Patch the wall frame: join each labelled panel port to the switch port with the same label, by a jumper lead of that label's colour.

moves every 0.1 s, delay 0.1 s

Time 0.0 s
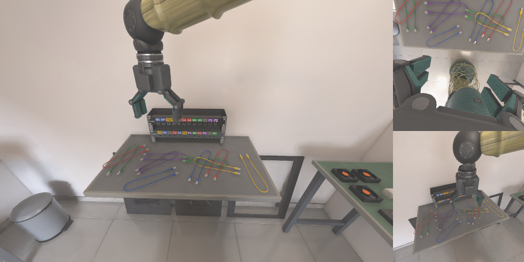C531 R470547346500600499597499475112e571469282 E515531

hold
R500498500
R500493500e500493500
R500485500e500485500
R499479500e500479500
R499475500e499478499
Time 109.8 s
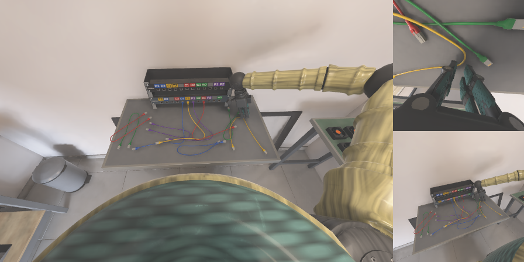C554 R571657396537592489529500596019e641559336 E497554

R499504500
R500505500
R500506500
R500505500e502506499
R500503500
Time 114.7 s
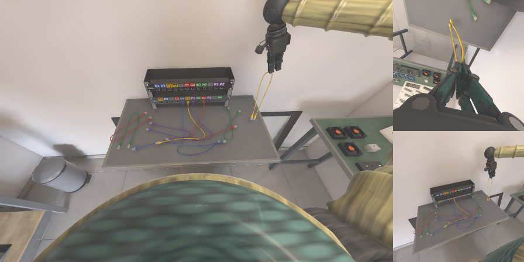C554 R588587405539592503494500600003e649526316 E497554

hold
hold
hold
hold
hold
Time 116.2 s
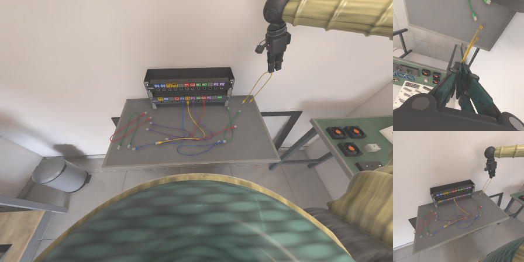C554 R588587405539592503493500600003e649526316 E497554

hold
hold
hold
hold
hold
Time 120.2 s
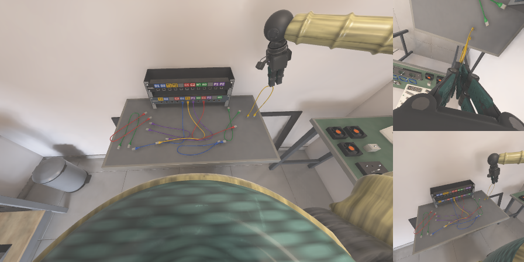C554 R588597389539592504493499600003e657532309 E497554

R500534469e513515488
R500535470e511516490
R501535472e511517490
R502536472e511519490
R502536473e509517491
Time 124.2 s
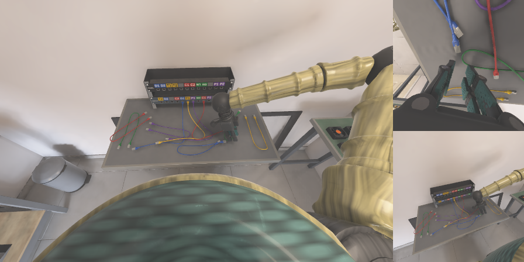C554 R546655353538592490525500597026e633551341 E497554

R499506500500501500500
R499504500
R500503500
R500502500
hold
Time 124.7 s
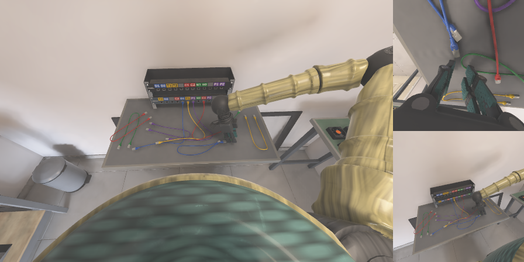C554 R546657353538592490526500597026e632552342 E497554

hold
R500500499500500500488
R501500500500493500500
R503501501500483500500e501499499
R503502501500481500500
R502504500
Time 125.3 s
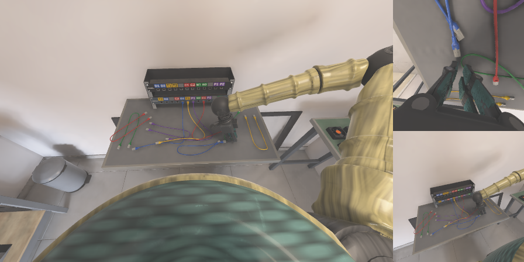C554 R547658353538592494515500599014e632552342 E497554

R500505500
R500505500
R500504500
R500503500
R499503500
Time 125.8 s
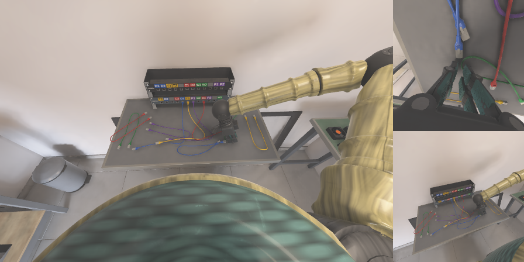C554 R547660353539592498506500600014e632552342 E497554

R499503500
R499503500
R500500500
hold
hold
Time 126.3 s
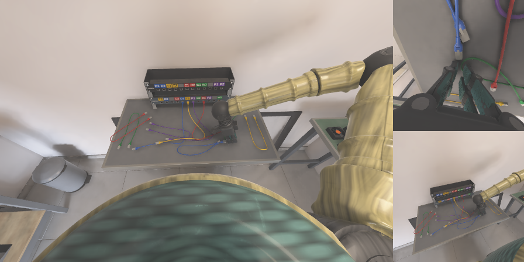C554 R547661353539592498506500600014e632553342 E497554

hold
hold
hold
R499500500500500500486
hold
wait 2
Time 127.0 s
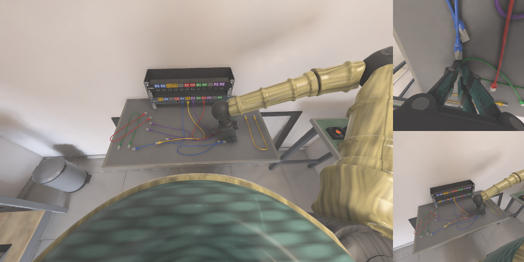C554 R547661353539592498506500600003e632553342 E497554

hold
hold
R503489501500499499500
R506476503
R505465508500498500500e509481488
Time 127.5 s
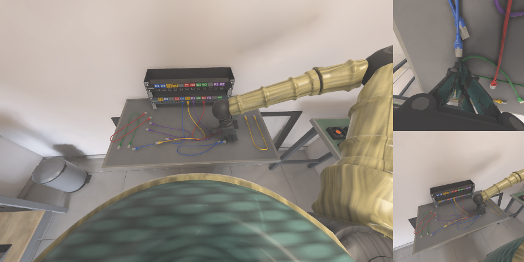C554 R549656354539592498505500600003e633549340 E497554

R503460512500496500500e508480488
R502457515500496500500e507479488
R501457515500496499500e506477489
R502456514500496499500e504479489
R503456513500497500500e506480487
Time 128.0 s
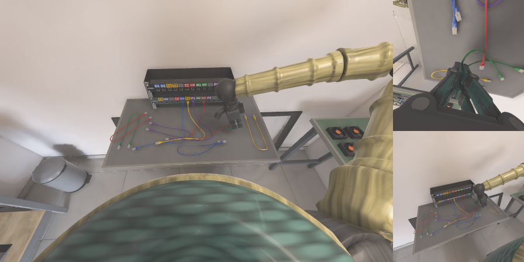C554 R550636361539592501499500600003e637540335 E497554

R506456511500497500500e508481485
R509456509500497499500e509482484
R512457507500498499500e511484482
R515457504e513487480
R518458502500499500500
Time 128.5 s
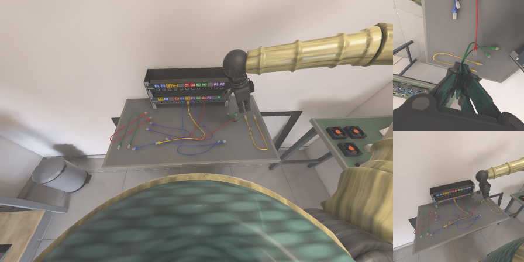C554 R554613366539592503494500600003e642530327 E497554

R519459500
R519462498e511478474
R518465498e508476474
R515470498e504478478
R511477498e502480482
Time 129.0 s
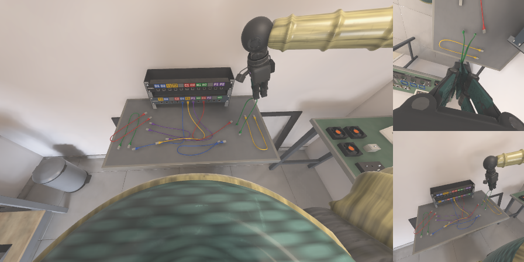C554 R565592366539592503493500600003e649521313 E497554

R509484499e501486487
R506488500
R504491500
R503493500
R502495499
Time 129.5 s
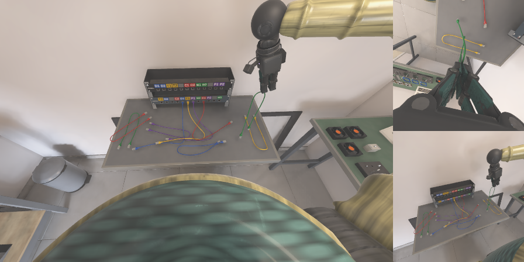C554 R569584366539592503493500600003e651515306 E497554

R501497499e498492496
R500498500e496488495
R500498500e496489496
Re498494497
hold
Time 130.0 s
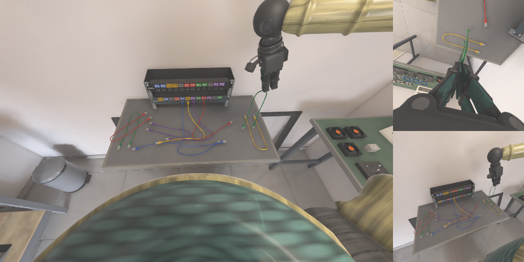C554 R570583366539592503493500600003e650511304 E497554

hold
R499499500
hold
hold
hold
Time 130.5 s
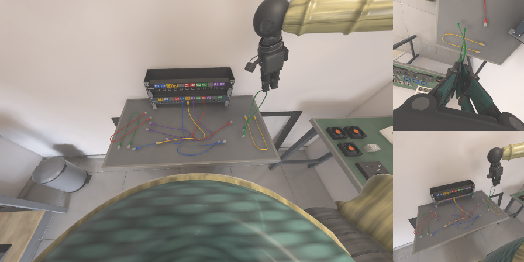C554 R570583366539592503493500600003e650511304 E497554

hold
hold
hold
hold
hold
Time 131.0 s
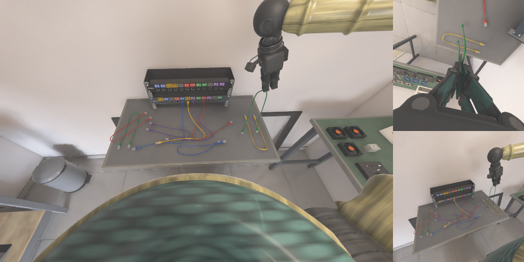C554 R569583366539592503493500600003e650511304 E497554

hold
hold
hold
hold
hold
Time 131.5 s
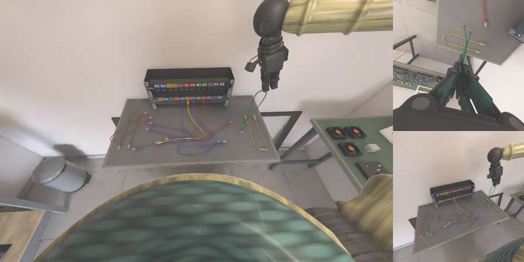C554 R569583366539592503493500600003e650511304 E497554

hold
hold
hold
hold
hold
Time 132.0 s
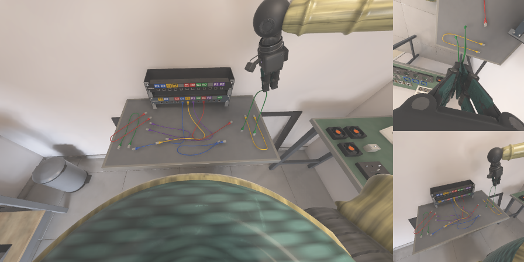C554 R569583366539592503493500600003e650511304 E497554

hold
hold
hold
hold
hold
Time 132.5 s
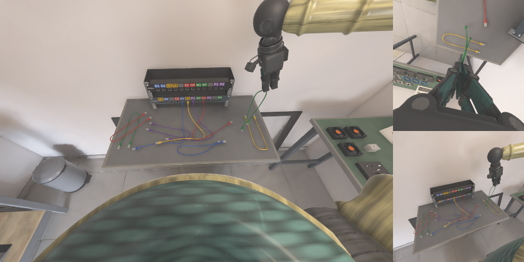C554 R569583366539592503493500600003e650511303 E497554

hold
hold
hold
hold
hold
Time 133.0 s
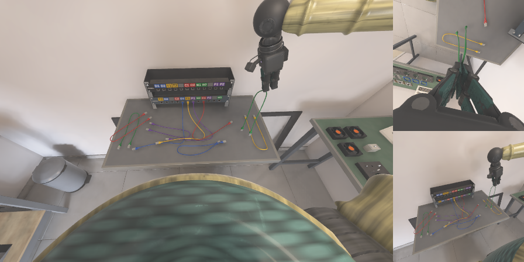C554 R569583366539592503493500600003e650511303 E497554

hold
hold
hold
hold
hold
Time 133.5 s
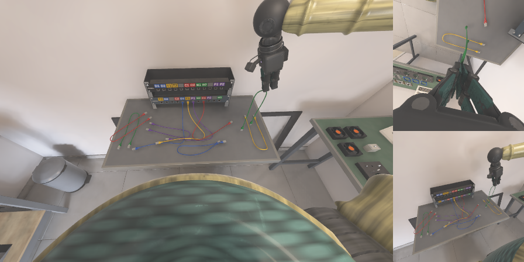C554 R569583366539592503493500600003e650511303 E497554

hold
hold
hold
hold
hold
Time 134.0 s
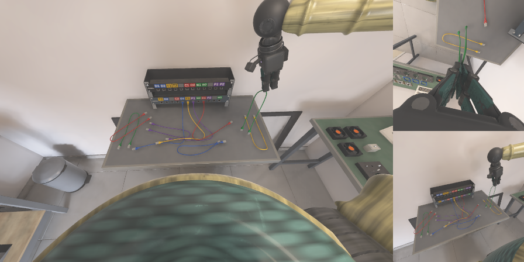C554 R569583366539592503493500600003e650511303 E497554

hold
hold
hold
hold
hold
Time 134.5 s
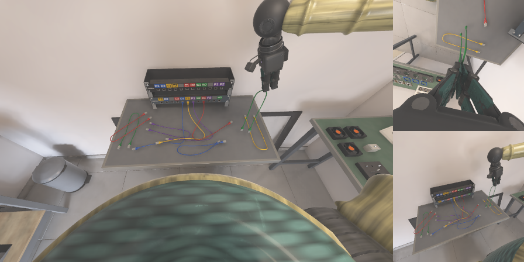C554 R569583366539592503493500600003e650511303 E497554

hold
hold
hold
hold
hold
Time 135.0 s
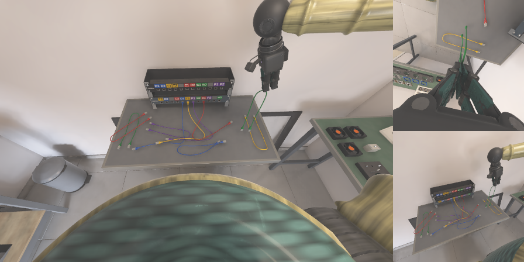C554 R569583366539592503493500600003e650511303 E497554

hold
hold
hold
hold
hold
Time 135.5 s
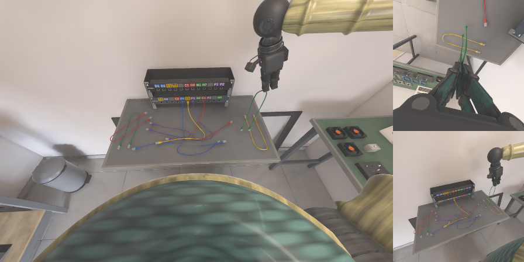C554 R569583366539592503493500600003e650511303 E497554

hold
hold
R498501489500501500500
R496503477500503500500
R495503470500504500500
R495504468500504500500e506502493
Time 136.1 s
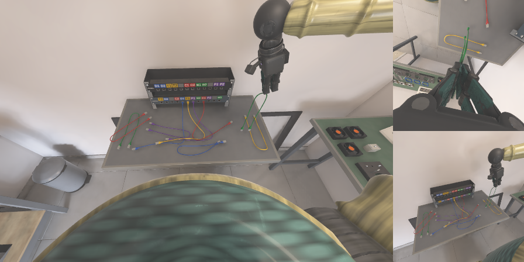C554 R569584359539592502496499600003e651510301 E497554

R495504471499504500500e506503494
R496504476499503500500
R497502481499502500500
R497501485499502500500
R498501490500502500500
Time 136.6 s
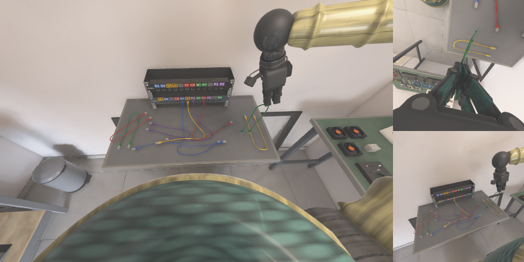C554 R567586347539592500501500600003e653511298 E497554

R498501493
R499501495
R499500496
R499500497
R499501499500501500500
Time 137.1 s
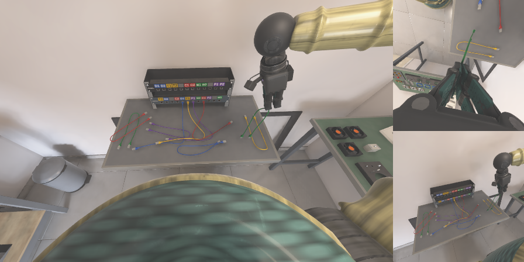C554 R567586343539592500502499600003e653510297 E497554

R500506509
R500513521e496506513
R501520531e493508519
R501525536e491508522
R501528536e491509522
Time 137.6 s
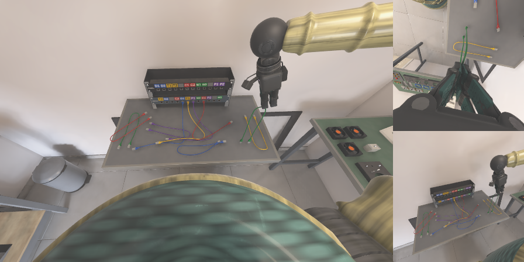C554 R567593352539592498504500600003e650513305 E497554

R501530533e490510522
R501532531e491511521
R501534531e491512521
R501535530e490513522
R501535529e490513521
